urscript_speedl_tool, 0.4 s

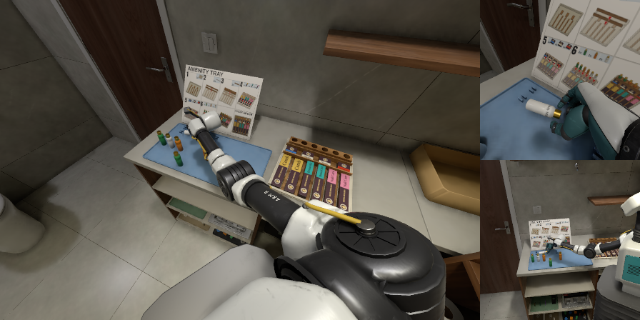R -206 556 667, -50 87 6, 12 0 99, 18, tips 15 23 124, 15 69 125, 6 43 74, -10 40 67, -22 39 60. Base. Head -32 47. Camera 579, 2 76 65, 100 -2 0

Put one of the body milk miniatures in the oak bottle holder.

speedl(in_tool([0.000, 0.000, 0.001, 0.00, 0.00, 0.00]), a=5)
rq_move(224)
set_thumb([0.000, 0.011, 0.000])
set_index([-0.001, -0.008, 0.000])
set_middle([0.000, 0.000, 0.000])
set_ring([0.000, 0.000, 0.000])
set_little([0.000, 0.000, 0.000])
set_base([0.000, 0.000, 0.000])
set_head([0.00, 0.00])
